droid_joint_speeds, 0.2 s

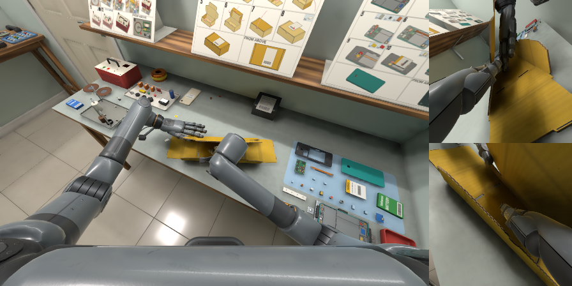R joints 10 18 -48 116 2 -94 47, 426 -33 817, -24 -5 -97, 96 10 -25, 28, tips 58 103 74, 33 143 97, 6 153 101, -22 145 97. L joints 30 26 -14 70 89 -84 -81, 569 135 805, -2 -37 -93, 3 93 -37, 27, tips 60 -103 74, 33 -140 100, 6 -153 101, -22 -144 97. Torso joints 664. Base. Head 0 54. Camera 118 0 1409, 59 0 -81, 0 -100 0

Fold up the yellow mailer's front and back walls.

[0.00, 0.00, -0.01, 0.01, -0.01, -0.01, 0.00, 0.86, 0.000, 0.000, 0.000, 0.000, 0.000, 0.000, 0.000, 0.000, 0.000, 0.000, 0.000, 0.000, 0.39, -0.03, 0.04, -0.46, -0.05, 0.05, -0.01, 0.77, 0.000, 0.000, 0.000, -0.001, 0.013, 0.008, 0.000, 0.000, 0.000, 0.000, 0.000, 0.000, 0.000, -0.001, 0.000, 0.00, 0.00, 0.00]
